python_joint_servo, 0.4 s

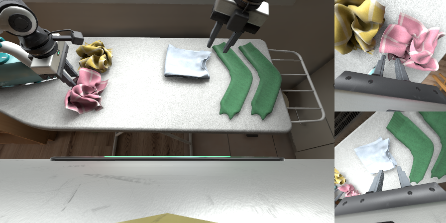R joints 94 43 -100 101 -83 74 -108, 449 -143 997, 0 17 -98, -26 -95 -17, 37. L joints 91 63 -114 108 83 -68 -40, 401 302 909, 0 0 -100, -100 -7 0, 27. Torso joints 476. Base. Head 0 66. Camera 100 0 1326, 41 0 -91, 0 -100 0
right.servo_j([1.635, 0.749, -1.746, 1.766, -1.453, 1.285, -1.892])
right.gripper.move(0.037)
left.servo_j([1.594, 1.104, -1.984, 1.886, 1.453, -1.194, -0.700])
left.gripper.move(0.027)
torso.move(0.476)
base.move(0.000, 0.000, 0.000)
head.move(0.000, 1.150)

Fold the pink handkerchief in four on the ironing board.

left.servo_j([1.566, 1.093, -1.990, 1.869, 1.434, -1.165, -0.697])
